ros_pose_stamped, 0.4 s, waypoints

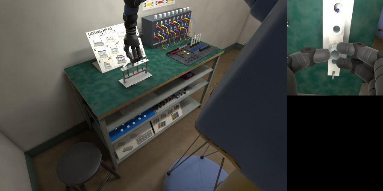R 722 18 965, 3 -1 -100, -100 8 -3, 10, tips 0 -20 159, 15 12 160, -15 13 160. Base. Camera 25 554 1474, 54 -49 -68, -67 -74 -1
pose: {position: {x: 0.7225, y: 0.0181, z: 0.9648}, orientation: {x: -0.679, y: 0.734, z: -0.012, w: 0.006}}
gripper: {position: 0.0099}
thumb: {thumb_x: 0.0000, thumb_y: -0.0201, thumb_z: 0.1587}
index: {index_x: 0.0152, index_y: 0.0116, index_z: 0.1600}
middle: {middle_x: -0.0152, middle_y: 0.0130, middle_z: 0.1599}
base: {forward: 0.0000, left: 0.0000, turn_left: 0.000}

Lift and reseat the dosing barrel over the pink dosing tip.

pose: {position: {x: 0.7221, y: 0.0191, z: 0.9549}, orientation: {x: -0.679, y: 0.734, z: -0.008, w: 0.001}}
gripper: {position: 0.0068}
thumb: {thumb_x: 0.0000, thumb_y: -0.0180, thumb_z: 0.1576}
index: {index_x: 0.0152, index_y: 0.0113, index_z: 0.1592}
middle: {middle_x: -0.0152, middle_y: 0.0100, middle_z: 0.1589}
